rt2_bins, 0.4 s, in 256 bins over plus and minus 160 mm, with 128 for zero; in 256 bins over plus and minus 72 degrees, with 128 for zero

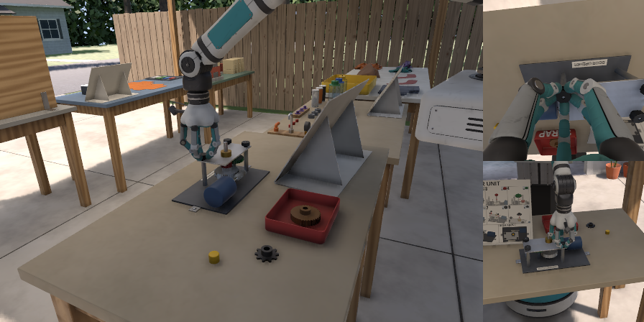R 714 179 107, 0 0 -100, -71 -71 0, 20, tips 0 -18 146, 17 -7 146, 10 15 147, -9 16 146, -16 -9 146. Camera 44 775 438, 61 -70 -37, -76 -65 -3

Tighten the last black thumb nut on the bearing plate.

0 128 128 128 128 128 128 242 128 117 134 140 116 137 141 141 138 125 143 136 112 125 138
